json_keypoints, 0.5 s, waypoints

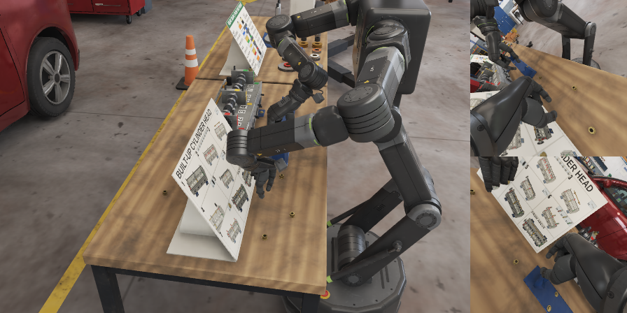R 286 148 131, -1 0 -100, 92 38 -1, 11, tips 14 28 124, 15 66 125, 7 44 74, -10 40 66, -22 39 59. L 301 412 109, 0 -1 -100, 38 93 -1, 11, tips 15 -28 124, 15 -65 126, 6 -44 74, -9 -40 66, -21 -39 59. Base. Camera 200 1379 860, 16 -82 -55, -98 -18 -1
{"right": {"points": [286.9, 148.0, 250.9, 271.8, 141.5, 131.0, 300.7, 153.5, 130.8], "thumb": [14.5, 28.4, 124.4], "index": [15.1, 65.8, 125.1], "middle": [6.6, 43.5, 74.4], "ring": [-9.9, 40.1, 66.1], "little": [-21.7, 39.0, 59.4]}, "left": {"points": [300.2, 413.2, 229.4, 306.5, 426.7, 109.3, 294.6, 397.8, 109.5], "thumb": [14.9, -28.2, 124.3], "index": [14.9, -65.3, 125.5], "middle": [6.2, -43.6, 74.3], "ring": [-9.5, -39.7, 65.7], "little": [-21.2, -39.2, 59.2]}, "base": [0.0, 0.0, 0.000]}

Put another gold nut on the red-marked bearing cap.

{"right": {"points": [270.7, 192.9, 177.2, 257.8, 183.6, 57.2, 283.1, 201.8, 57.2], "thumb": [14.7, 28.4, 124.4], "index": [15.5, 65.2, 124.9], "middle": [6.6, 43.1, 74.0], "little": [-21.5, 39.1, 59.0]}, "left": {"points": [289.7, 486.8, 173.4, 297.0, 500.5, 53.4, 282.1, 473.0, 53.4], "thumb": [14.9, -27.1, 124.3], "index": [14.9, -66.1, 125.5], "middle": [6.0, -43.9, 74.2], "ring": [-9.5, -39.7, 65.0], "little": [-21.0, -39.3, 59.3]}, "base": [0.2, -0.1, 0.000]}
